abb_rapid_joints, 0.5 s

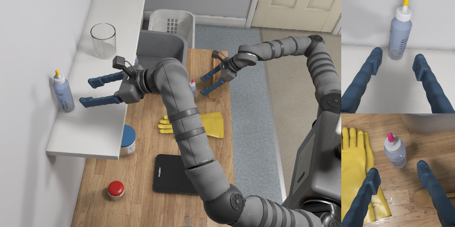R joints 75 76 -68 123 -130 79 10, 544 -329 129, 56 17 -81, 29 -96 0, 66. L joints 124 22 -87 62 -145 94 20, 766 198 552, 87 16 -48, 18 -98 -1, 55. Camera 368 724 1317, 18 -57 -80, -93 -36 5
T_ROB_R: MoveAbsJ [74.7,76.1,-68.5,123.5,-130.4,78.6,10.2], vmax, fine, tool0;
T_ROB_R: g_MoveTo 66.0;
T_ROB_L: MoveAbsJ [123.8,21.6,-86.5,61.6,-144.7,93.8,20.5], vmax, fine, tool0;
T_ROB_L: g_MoveTo 55.2;

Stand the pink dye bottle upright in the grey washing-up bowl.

T_ROB_R: MoveAbsJ [71.2,70.9,-70.4,118.2,-134.1,74.6,11.9], vmax, fine, tool0;
T_ROB_L: MoveAbsJ [123.8,21.6,-86.5,61.6,-144.8,93.8,20.5], vmax, fine, tool0;
